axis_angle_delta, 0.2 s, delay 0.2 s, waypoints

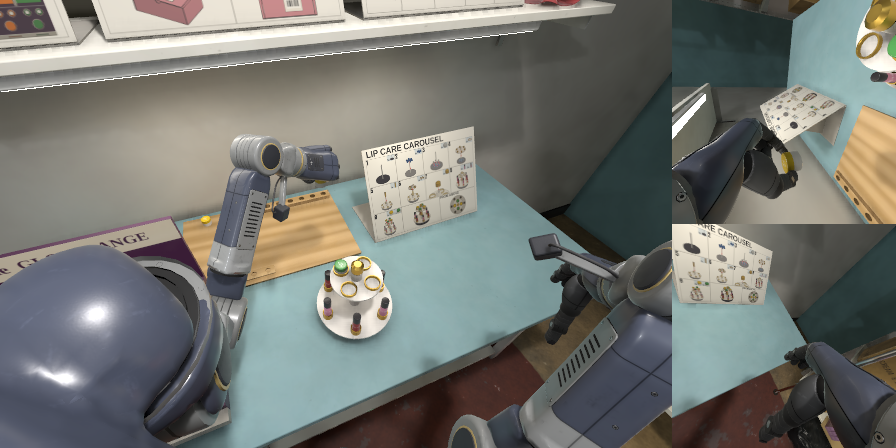R 479 -115 319, 0 0 -100, 100 0 0, 96, tips 15 -12 123, 21 106 124, 4 106 125, -13 107 122, -28 104 102. L 558 398 304, 54 46 -71, -65 76 0, 14, tips 16 -27 124, 15 -66 126, 6 -45 63, -10 -43 56, -22 -42 51. Base. Head 34 45. Camera 102 47 728, 58 39 -71, 56 -83 0

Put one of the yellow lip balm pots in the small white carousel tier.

right position: 0.0 0.0 0.0; rotation: 0.59 -0.81 0.00 0.1; thumb: 0.0 0.0 0.0
left position: -3.2 -3.2 -1.6; rotation: -0.01 0.02 -1.00 6.9; gripper: 0.0; thumb: 0.1 -1.4 -0.4; index: 0.2 1.3 -0.4; middle: 0.0 0.0 0.0; ring: 0.0 0.0 0.0; little: 0.1 0.1 0.0
base: 0.0 0.0 0.0
head: 0.1 0.0
